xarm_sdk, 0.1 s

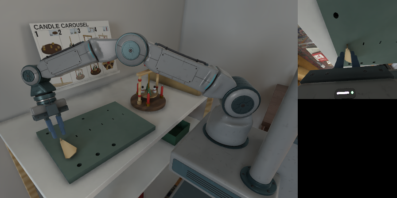R 543 403 71, -39 5 -92, -10 -99 -1, 21. Base. Camera -23 599 504, 53 -70 -48, -78 -62 4
arm.set_servo_cartesian([542.6, 403.0, 71.2, -179.7, 23.3, -5.7])
arm.set_gripper_position(159)
base.move(0.0, 0.0, 0.0)

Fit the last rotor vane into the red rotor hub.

arm.set_servo_cartesian([542.2, 402.8, 69.2, -179.7, 23.3, -5.8])
